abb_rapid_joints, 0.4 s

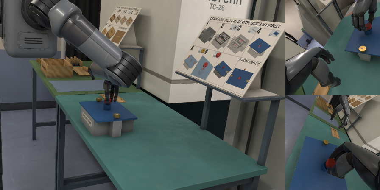R joints 45 41 -82 118 27 -50 37, 412 70 934, 1 0 -100, 50 87 0, 23, tips 16 27 123, 25 68 125, 6 64 124, -14 60 121. L joints 41 102 -82 126 58 -12 21, 459 328 973, 1 0 -100, -82 57 -1, 60, tips 16 -8 124, 27 -85 125, 6 -85 125, -16 -85 121. Torso joints 789. Base. Camera -104 -1200 1366, 46 84 -28, 89 -45 10
T_ROB_R: MoveAbsJ [44.5,40.6,-81.7,117.7,26.7,-49.6,37.2], vmax, fine, tool0;
T_ROB_R: g_MoveTo 22.6;
T_ROB_R: Set_thumb [16.3,26.7,123.2];
T_ROB_R: Set_index [25.4,67.6,124.8];
T_ROB_R: Set_middle [5.6,64.0,124.5];
T_ROB_R: Set_ring [-13.7,60.1,121.4];
T_ROB_L: MoveAbsJ [41.0,101.8,-81.7,126.1,57.6,-12.3,20.8], vmax, fine, tool0;
T_ROB_L: g_MoveTo 60.2;
T_ROB_L: Set_thumb [16.5,-8.4,123.7];
T_ROB_L: Set_index [27.0,-84.9,124.6];
T_ROB_L: Set_middle [5.6,-85.3,124.6];
T_ROB_L: Set_ring [-16.0,-84.9,121.0];
Set_torso [788.6];
Set_base [0.0,0.0,0.0];

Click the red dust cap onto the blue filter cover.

T_ROB_R: MoveAbsJ [43.7,39.9,-82.1,116.0,25.8,-48.5,36.8], vmax, fine, tool0;
T_ROB_R: g_MoveTo 7.7;
T_ROB_R: Set_thumb [18.5,45.2,117.6];
T_ROB_R: Set_index [24.4,55.7,120.8];
T_ROB_R: Set_middle [5.6,57.1,121.7];
T_ROB_R: Set_ring [-13.8,60.0,121.4];
T_ROB_L: MoveAbsJ [41.1,101.7,-81.8,125.9,58.0,-12.3,20.5], vmax, fine, tool0;
T_ROB_L: Set_thumb [16.6,-8.4,123.7];
T_ROB_L: Set_index [27.5,-84.5,124.3];
T_ROB_L: Set_middle [5.6,-85.5,124.6];
T_ROB_L: Set_ring [-15.6,-85.6,120.8];
